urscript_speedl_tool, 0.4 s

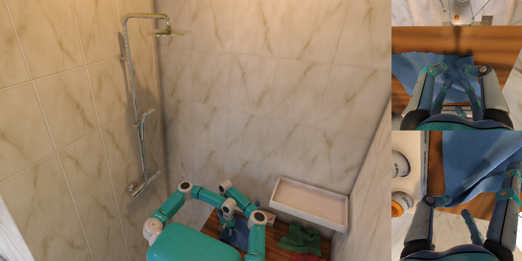R 181 1279 1178, -1 100 1, -85 0 -52, 29, tips 0 -21 123, 96 0 109, 0 22 123, -95 0 110. L 187 1271 1007, 1 100 0, -96 1 -28, 29, tips 0 21 123, 21 0 123, 0 -21 123, -21 0 123. Base. Camera 1357, 0 49 87, 100 0 0

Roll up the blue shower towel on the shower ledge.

speedl(in_tool([0.005, -0.013, -0.015, -0.01, 0.01, -0.66]), a=5) # right
rq_move(195) # right
set_thumb([0.000, 0.000, 0.000]) # right
set_index([0.000, 0.000, 0.000]) # right
set_middle([0.000, 0.000, 0.000]) # right
set_ring([0.000, 0.000, 0.000]) # right
speedl(in_tool([0.000, 0.000, 0.000, 0.00, 0.00, 0.00]), a=5) # left
rq_move(196) # left
set_thumb([0.000, 0.000, 0.000]) # left
set_index([0.000, 0.000, 0.000]) # left
set_middle([0.000, 0.000, 0.000]) # left
set_ring([0.000, 0.000, 0.000]) # left
set_base([0.000, 0.000, 0.000])
